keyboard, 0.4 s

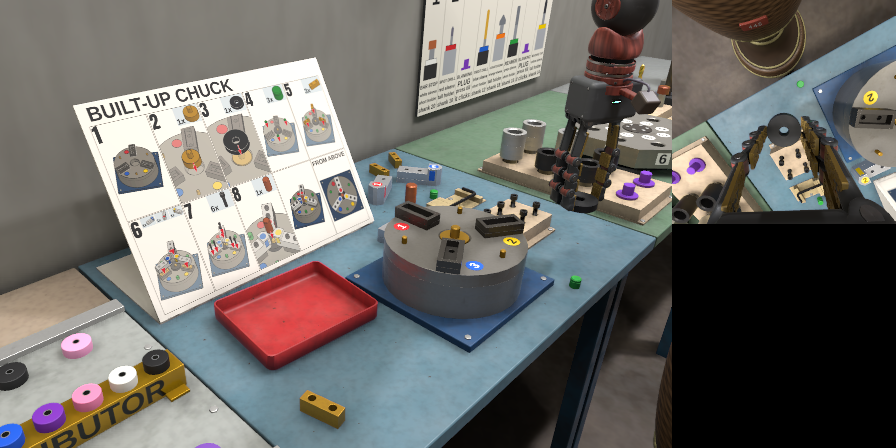R 390 380 832, 0 100 1, -95 1 -33, 55. Camera 507, 0 47 88, 100 -1 0

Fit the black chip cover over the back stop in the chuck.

> a96 r29 s34 e2 x6
